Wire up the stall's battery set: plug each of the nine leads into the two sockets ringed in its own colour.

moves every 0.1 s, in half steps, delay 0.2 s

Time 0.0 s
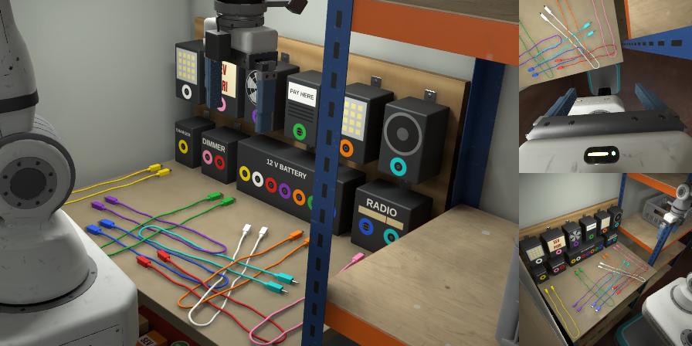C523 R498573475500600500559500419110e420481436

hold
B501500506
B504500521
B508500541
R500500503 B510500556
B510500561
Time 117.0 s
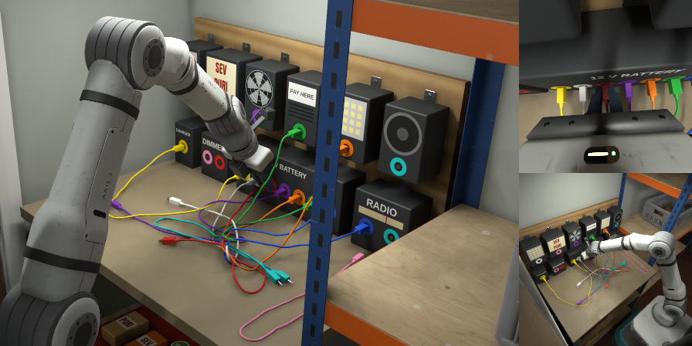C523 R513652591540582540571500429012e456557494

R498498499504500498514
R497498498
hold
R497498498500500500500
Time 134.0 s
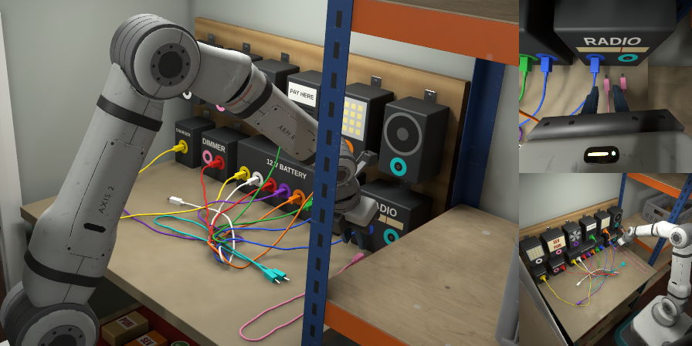C523 R555654533531587539578501437026e470551468

hold
R503516502
R508530506
R511538508
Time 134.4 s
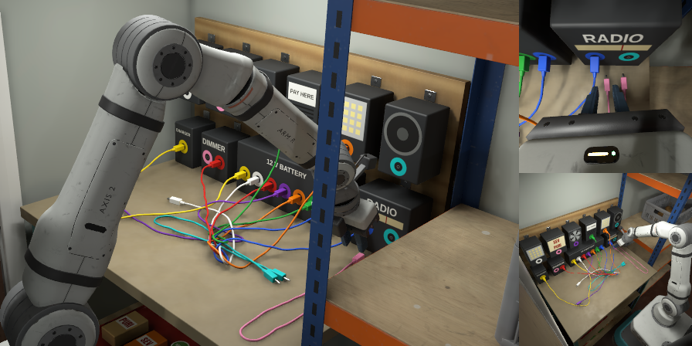C523 R555655533531586540578501437026e471552469

R508536509
R508530509498500499500
R505522506
hold
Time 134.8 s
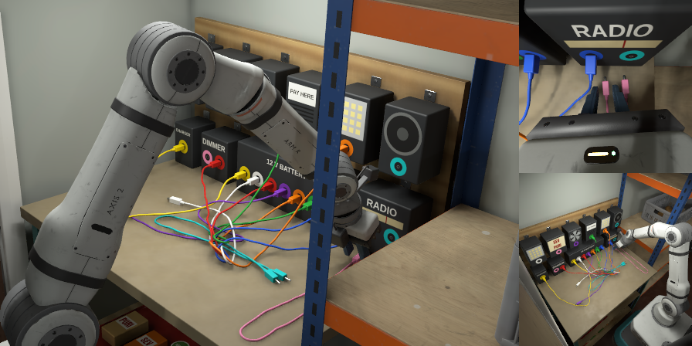C523 R557662534531587539578501437026e475554472

R502504501
hold
R502502501500500500475
hold
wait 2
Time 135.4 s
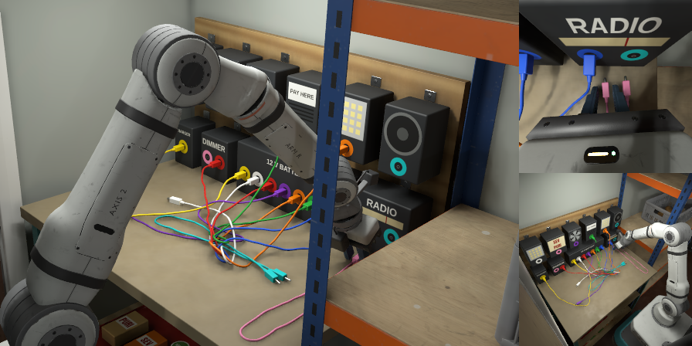C523 R557663535531586539578500437026e477555473

hold
hold
R502496501
R502482501
R500464500
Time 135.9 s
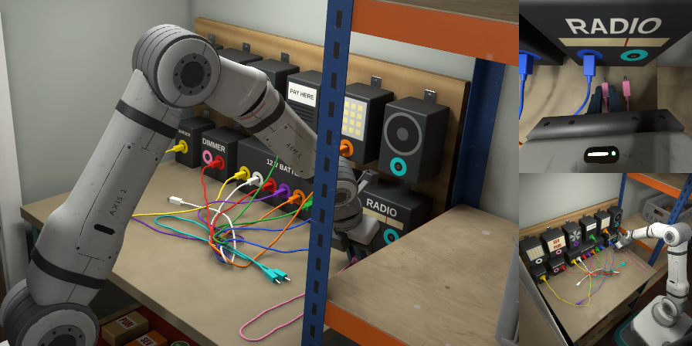C523 R557663535531586539578500437012e477555473

R498450499
R500452500
R500464500
R500480500
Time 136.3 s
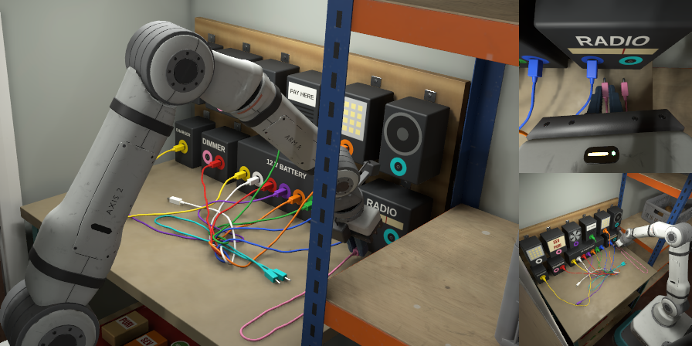C523 R557657535531586539578500437012e474554471

hold
hold
hold
R490476487
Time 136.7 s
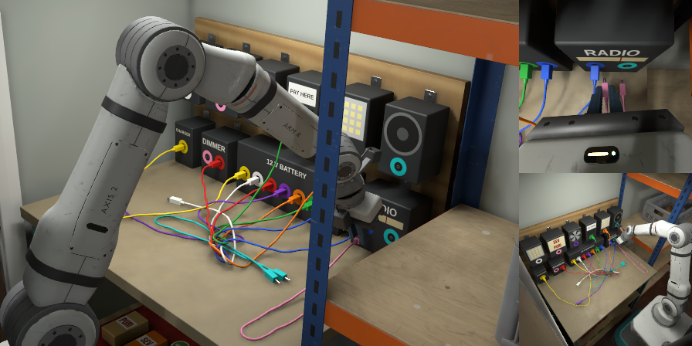C523 R557652535531586539578500437012e472552470

R476450472
R459418454
R449404449
R430398460
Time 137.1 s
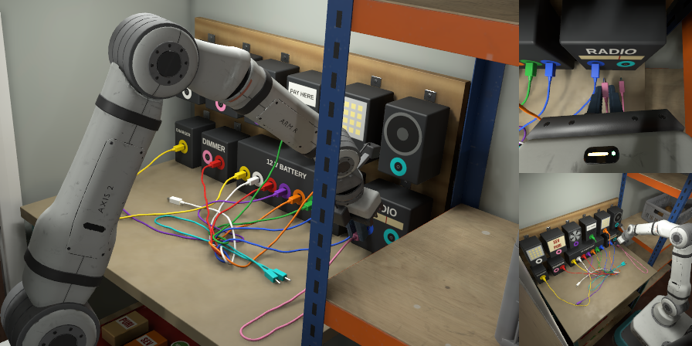C523 R555648533532586539578500437012e468550467

R412406481
R396426514499502502500
R387448543
R385466563
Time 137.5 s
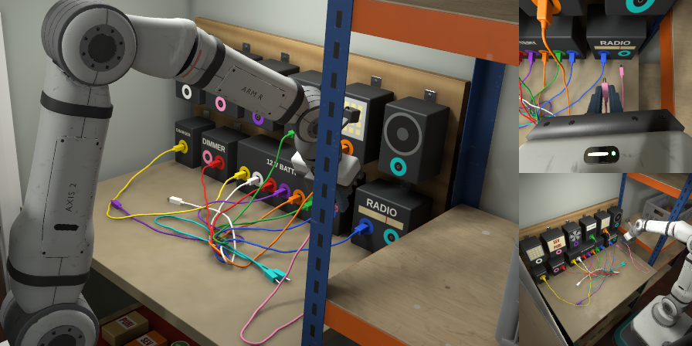C523 R542628525532586539578500437012e449544456

R386474574500500500500
R390484582
R395492589
R402500596
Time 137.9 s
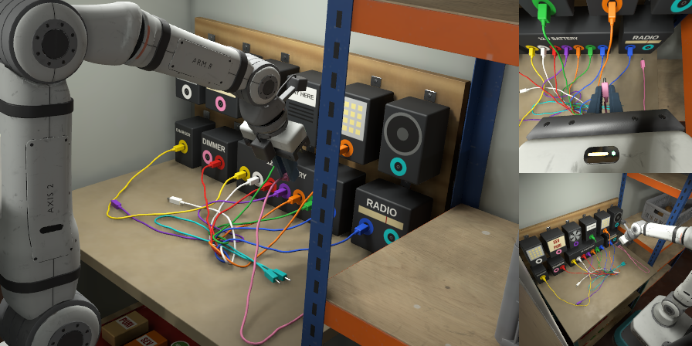C523 R519620536532587538577500436012e437542449

R404506603
R408512608
R414516610
R422522614502502501500
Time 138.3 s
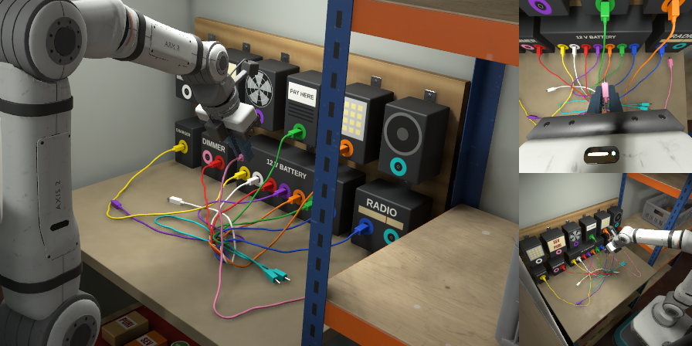C523 R498619555532587538577500436012e438542453

R431530618502504501500
R440538620502504501500
R450544620502504501500
R456550622502506501500
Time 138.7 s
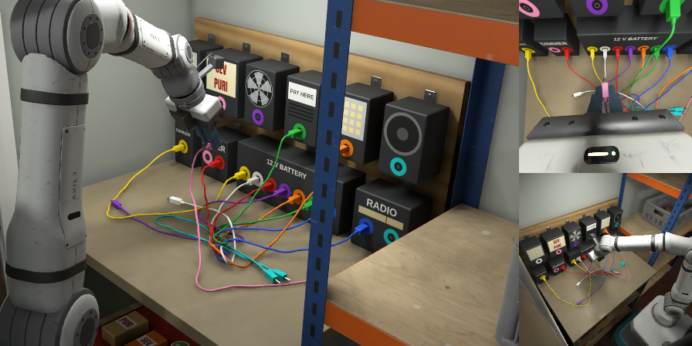C523 R482623577532587538576500435012e440545469

R460554623502506501500
R464556621502506501500
R470556615503506500500
R484560594
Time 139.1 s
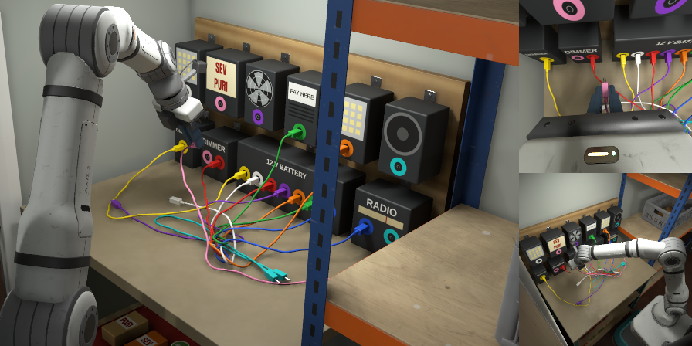C523 R472633602533587536573501432012e441553492

R500564570502502501500
R513560542
R517550528
R510528513501500498500
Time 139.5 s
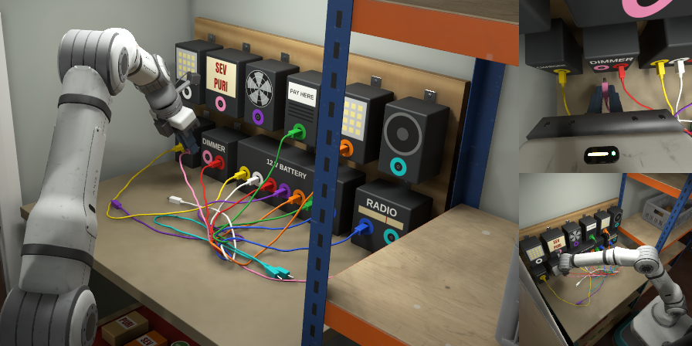C523 R468645621534587536571501429012e440566512

R505508504
hold
hold
R504500505
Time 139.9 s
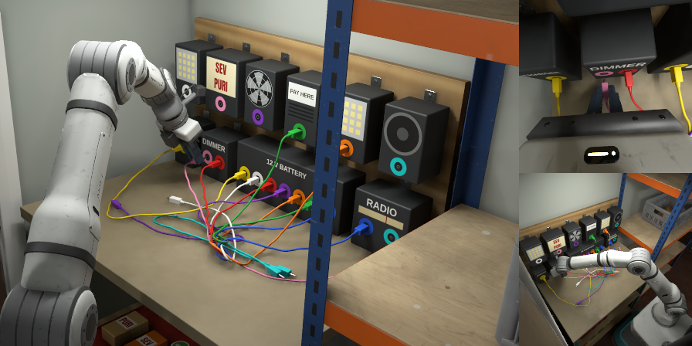C523 R471652625535587536571501429012e441571516

R508500509
R512500511
R512498511
R510498510
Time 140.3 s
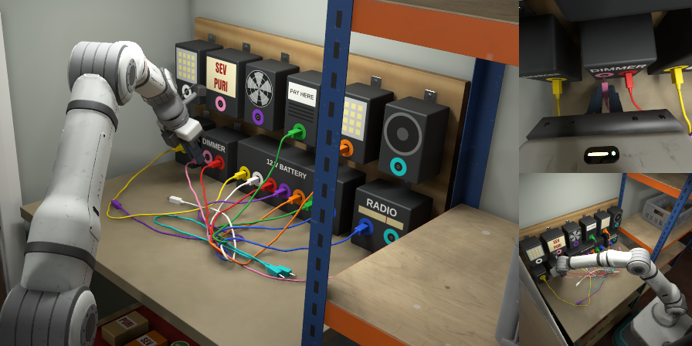C523 R471652626535587536571501429012e442571517

R512500511
R515500514500500500500
R516500515
hold
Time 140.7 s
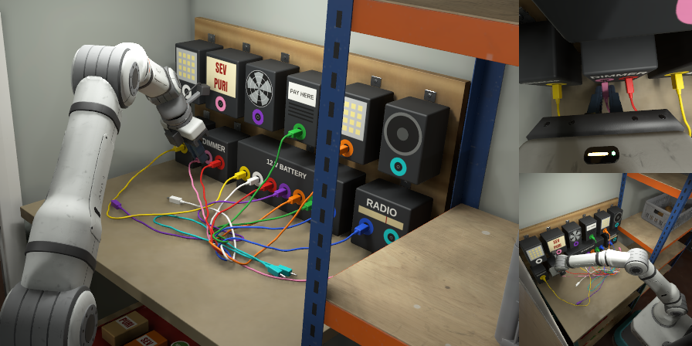C523 R473652627534587536571501429012e443573518

R512500511
hold
hold
R505500504
R500500497502500497514
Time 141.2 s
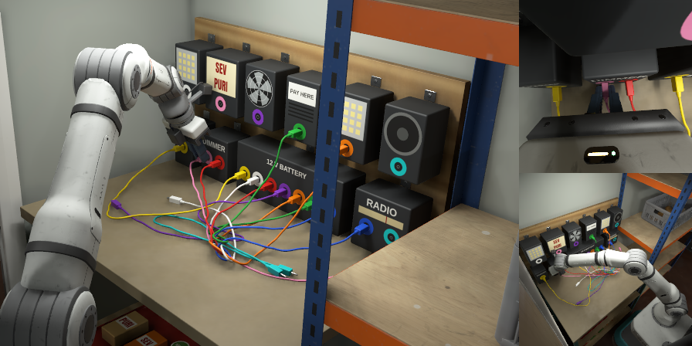C523 R474652628534588535571501429012e443574520

R498500496
hold
R498498499
R498496499
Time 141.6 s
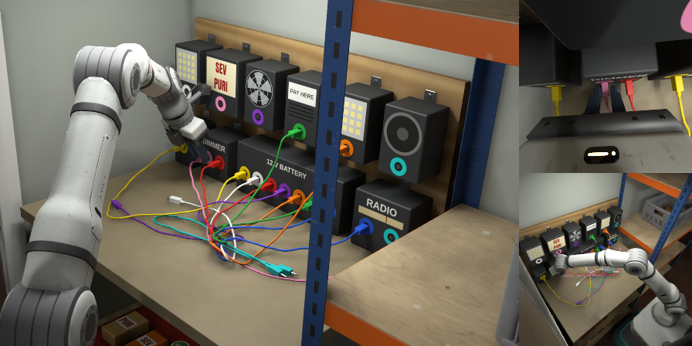C523 R474652628535587535571500429022e443573519

R488476489
R475452474
R453434449
R436430429
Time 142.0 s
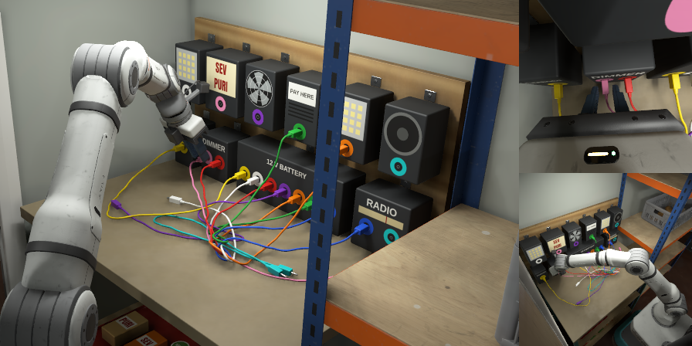C523 R472649626535587535571500429026e442572518

R430424417
R435420413
R457422405
R481428396499502502500
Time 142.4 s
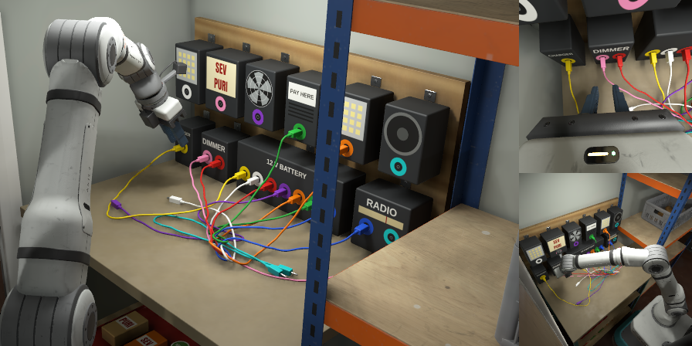C523 R460634612535586536571501429026e437560504

R519444389
R550462387499504502500
R575480391
R587490395498504499500
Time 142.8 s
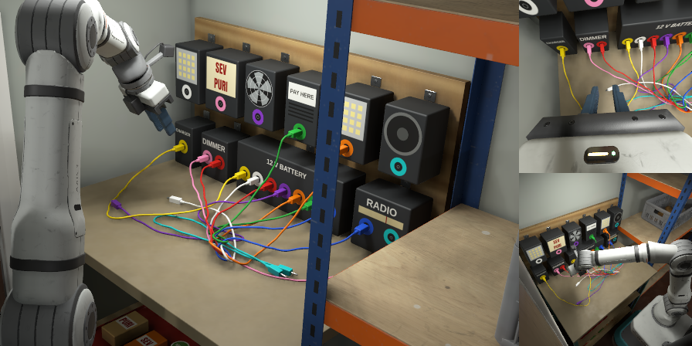C523 R458621591535587536570501429026e435549482

R594498403498504499500
R595500404498504499500
R597500405498504499500
R595498404500504500500
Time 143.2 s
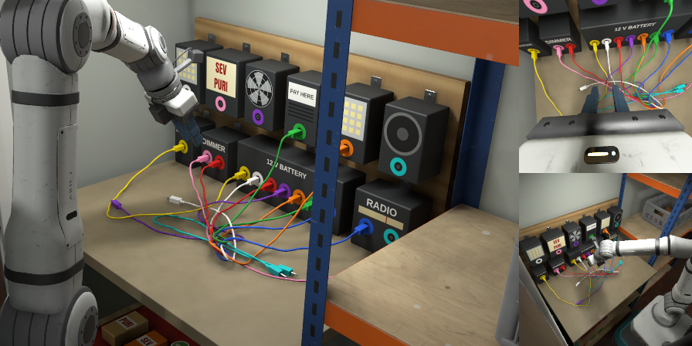C523 R476619570536587535569501427026e437544463

R597500405500504500500
R598500404498504499500
R597500405498504499500
R597498405498504499500
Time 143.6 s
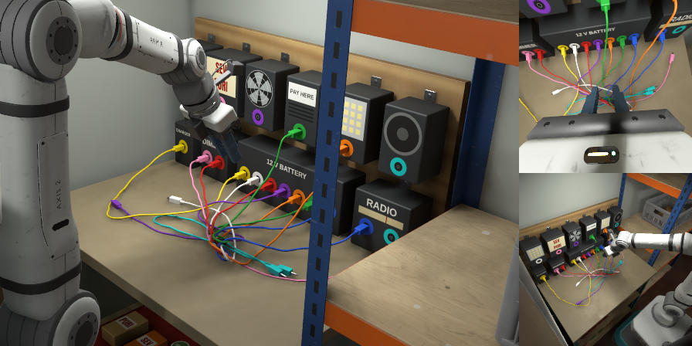C523 R496619550537587534567501426026e436542451

R597502405498506499500
R599504409500506500500
R602510414500508500500
R609520422498510499500
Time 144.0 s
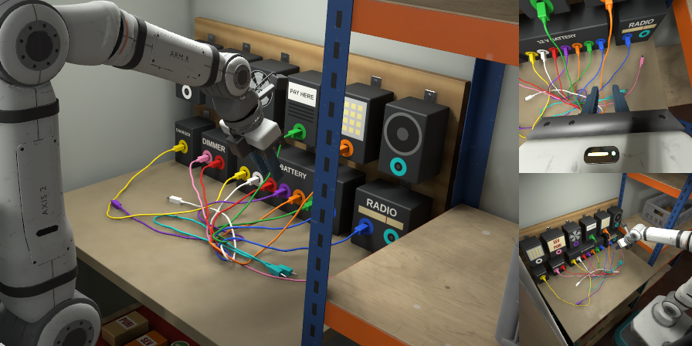C523 R516620531538587533565501424026e434542445

R614540446498516499500
R613558473498520499500
R600578508498524499500
R583590533498526499500
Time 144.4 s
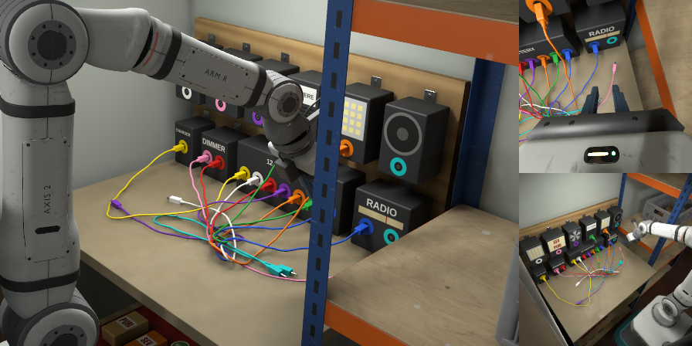C523 R538625517540587530558501419026e439542450

R561600539500522500500
R544598531500516500500
R524584518501510498500
R509564512
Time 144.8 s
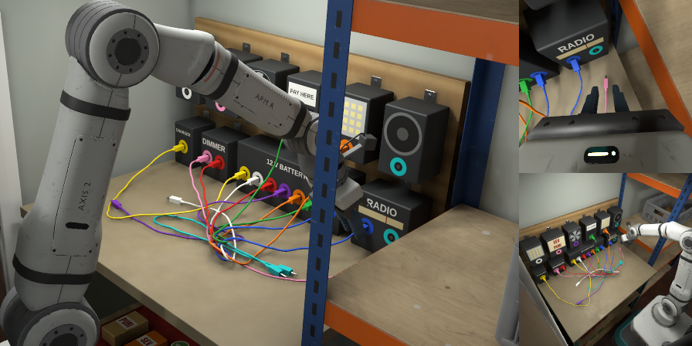C523 R553644521544587522544500410026e458546462

R502538504
hold
hold
hold
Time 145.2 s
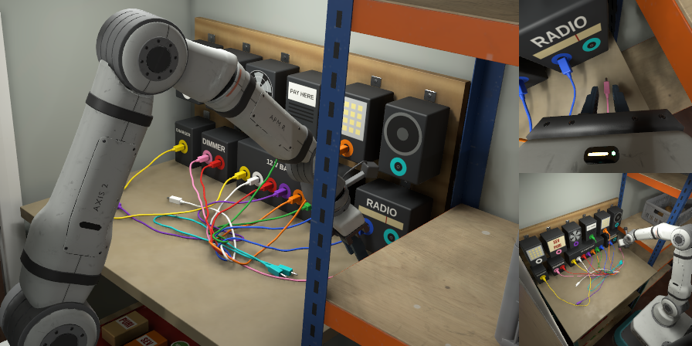C523 R556655523545587521542500409026e466550468

R504514501500504500500
R507528500
R509534502500504500500
R506528499
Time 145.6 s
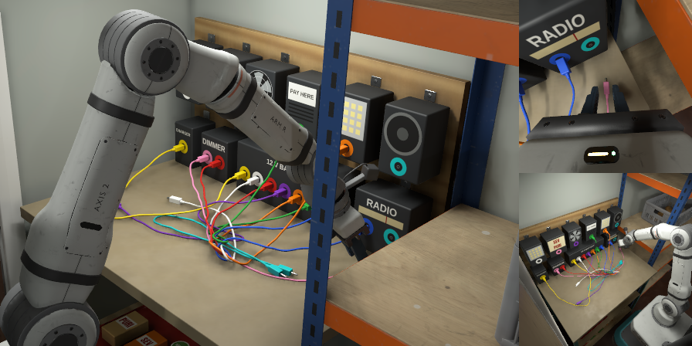C523 R556657523546587520540500408026e467550469

R503524500500502500500
R500520500
R500514500
hold
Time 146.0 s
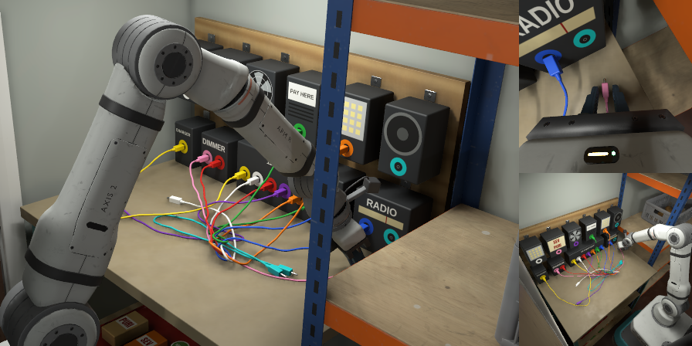C523 R557663524546586520539500408026e471552471

R500502500
R500502500499500502475
hold
hold
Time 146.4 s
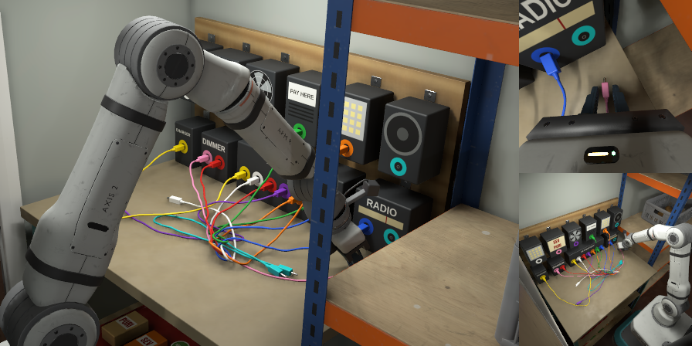C523 R557663524546586520539500408026e471553472

hold
hold
hold
R501500498
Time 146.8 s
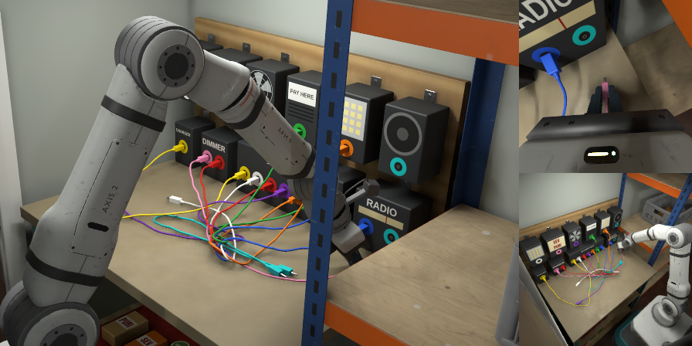C523 R557663524546587520539500408012e471553472

R501488498
R501474498
R500456500
R500448500
R500456500
R500474500
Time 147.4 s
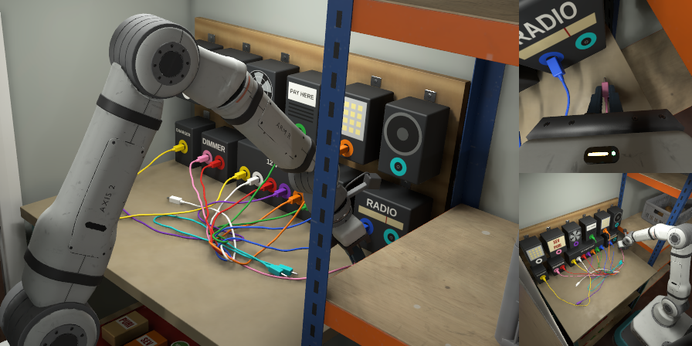C523 R557659524546587519539500408012e469551470

R500488500
R500496500
hold
hold
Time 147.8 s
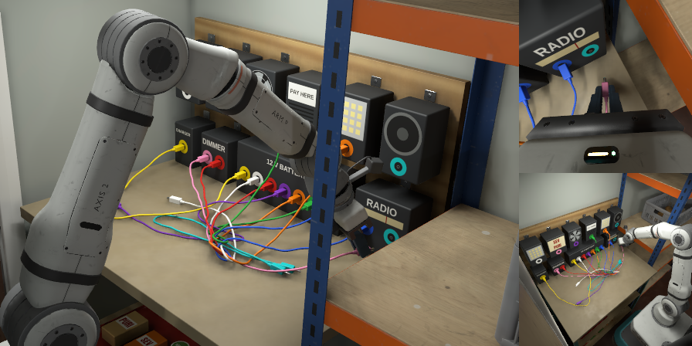C523 R557653524546587519539500408012e466550468

R484476491
R467448477
R445416466
R433404462
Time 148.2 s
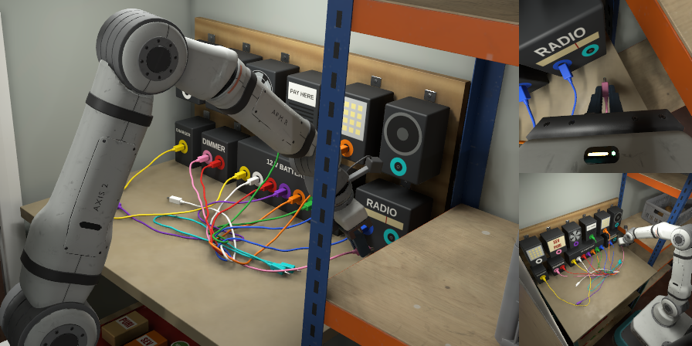C523 R556651523546587519539500408012e465549467

R416400474500494500500
R403406492500486500500
R390424520500474500500
R382440544499466502500
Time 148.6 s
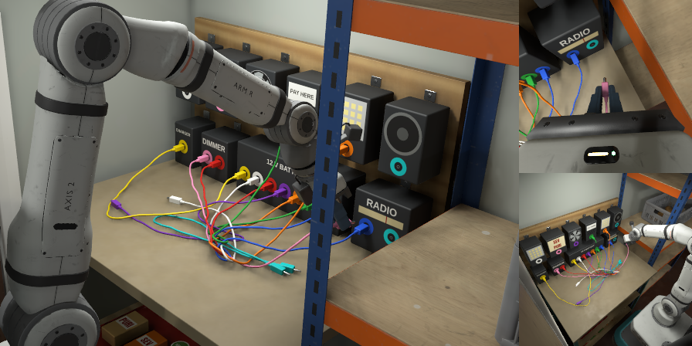C523 R543633517546586520540500408012e447543455

R382456564499464502500
R383464575499466502500
R389472587502470501500
R396474597502476501500
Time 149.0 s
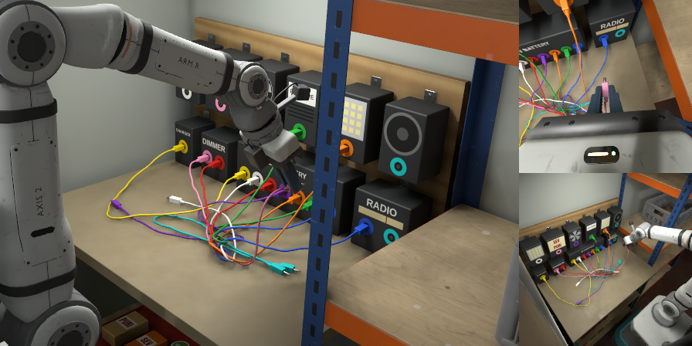C523 R520619524541586529558500418012e432542444

R406482607502486501500
R414488613499492502500
R420492620
R424494623
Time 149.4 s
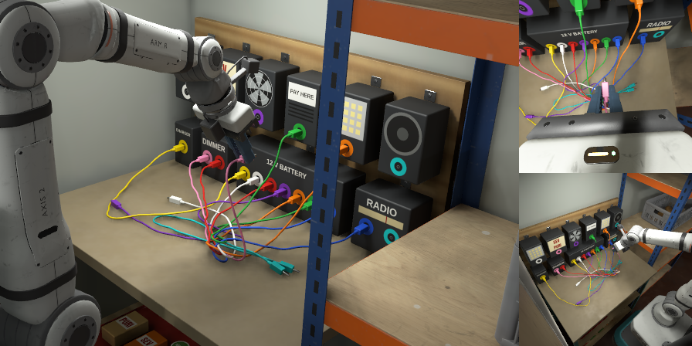C523 R499614542536586535570500429012e432542443

R430496625
R436496627
R444498631503500500500
R453500632
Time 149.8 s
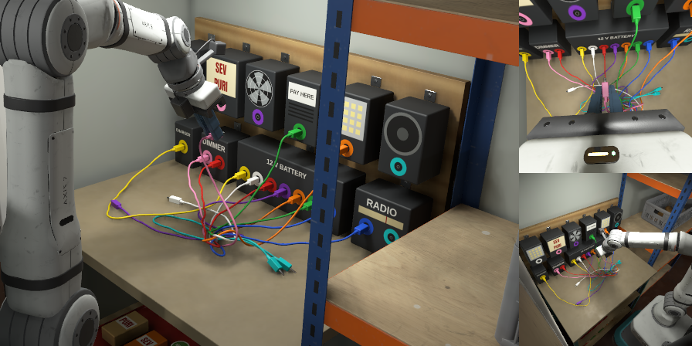C523 R483613566535587535571499430012e438543458

R463502632
R477504630
R498506616
R519510597
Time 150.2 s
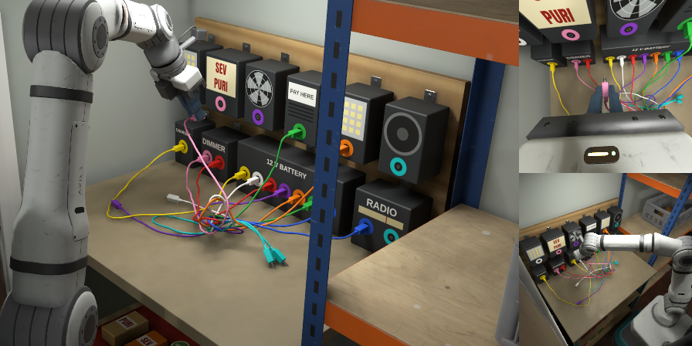C523 R473613593535587535571500429012e439548481

R533510573504500501500
R534510551
R521504526
R510500507500500500500
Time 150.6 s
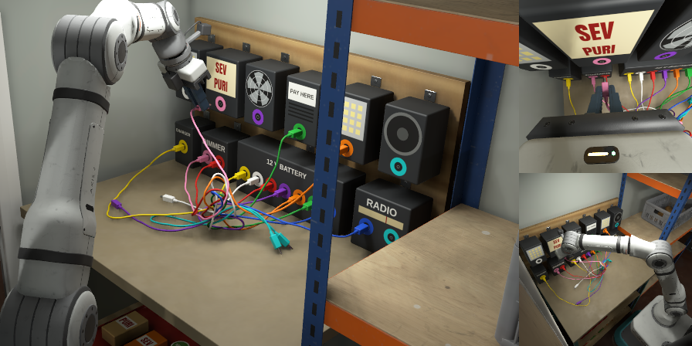C523 R476615614535587536571500429012e442558501

hold
hold
R505500504
R510498507
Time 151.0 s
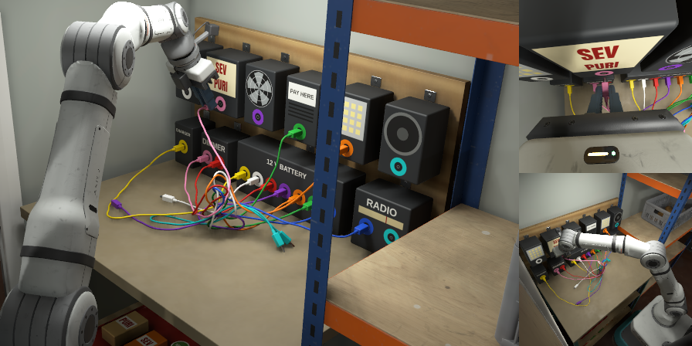C523 R478615617535586536571501429012e444561504

R512500511499500502500
R512498511
R510500510
R513500512
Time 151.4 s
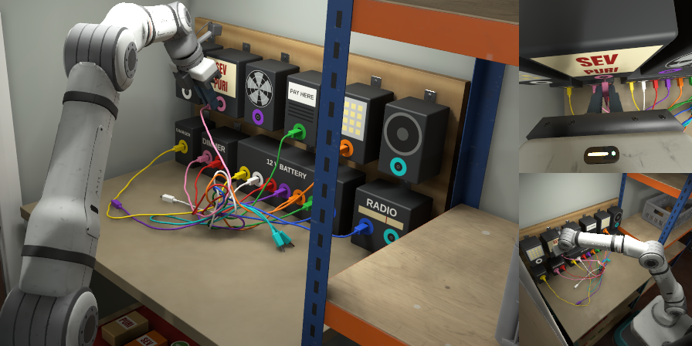C523 R480615618535587536571501429012e444562505

R516498512
R516498515
R514498511
hold
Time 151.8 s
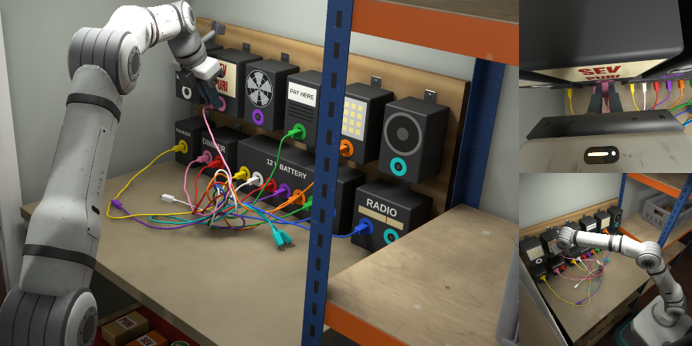C523 R481615620534587535571501430012e445564508

hold
R505500504
R500500497504502495514
R498500496
